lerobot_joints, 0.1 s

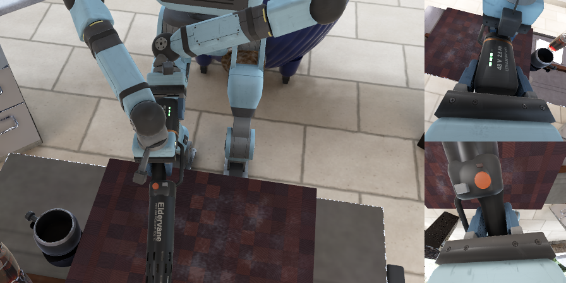R joints 102 -3 -118 42 -58 76 32, 786 9 1153, 3 9 -100, 13 -99 -8, 35. L joints 109 10 -113 100 -133 81 -75, 658 0 1199, 84 15 -52, 13 -99 -8, 62. Torso joints 389. Camera 1430 231 2135, -60 -9 -79, -16 99 1
{"right_j1.pos": 101.6, "right_j2.pos": -3.0, "right_j3.pos": -117.7, "right_j4.pos": 41.8, "right_j5.pos": -58.3, "right_j6.pos": 76.1, "right_j7.pos": 31.8, "right_grip.pos": 37, "left_j1.pos": 109.0, "left_j2.pos": 10.3, "left_j3.pos": -113.2, "left_j4.pos": 100.2, "left_j5.pos": -133.5, "left_j6.pos": 81.4, "left_j7.pos": -75.1, "left_grip.pos": 66, "t1.pos": 389.4}

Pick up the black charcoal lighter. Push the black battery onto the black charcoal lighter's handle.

{"right_j1.pos": 102.1, "right_j2.pos": -2.7, "right_j3.pos": -117.9, "right_j4.pos": 42.8, "right_j5.pos": -58.7, "right_j6.pos": 75.0, "right_j7.pos": 32.6, "right_grip.pos": 26, "left_j1.pos": 109.0, "left_j2.pos": 10.2, "left_j3.pos": -113.2, "left_j4.pos": 100.2, "left_j5.pos": -133.4, "left_j6.pos": 81.5, "left_j7.pos": -75.0, "left_grip.pos": 88, "t1.pos": 389.8}
